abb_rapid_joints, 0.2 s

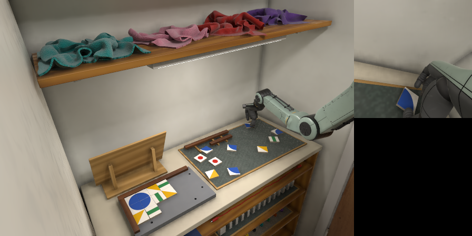R joints 11 28 68 -11 -60 18, 755 -148 33, 0 0 -100, 89 -45 0, 35, tips 21 19 135, 21 93 136, 8 53 89, -14 49 79. Torso joints 712. Camera -152 783 769, 79 -38 -48, -46 -89 -6
MoveAbsJ [11.2,28.2,67.5,-10.6,-60.5,17.9], vmax, fine, tool0;
g_MoveTo 34.6;
Set_thumb [21.2,19.1,134.7];
Set_index [20.6,93.2,135.5];
Set_middle [7.8,52.6,89.4];
Set_ring [-13.6,48.5,79.4];
Set_torso [711.7];

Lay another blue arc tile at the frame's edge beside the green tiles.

MoveAbsJ [11.1,28.3,64.2,-11.0,-57.3,18.7], vmax, fine, tool0;
g_MoveTo 35.0;
Set_thumb [21.1,19.1,134.7];
Set_index [20.0,93.4,135.9];
Set_middle [7.8,52.6,89.5];
Set_ring [-13.6,48.8,78.7];
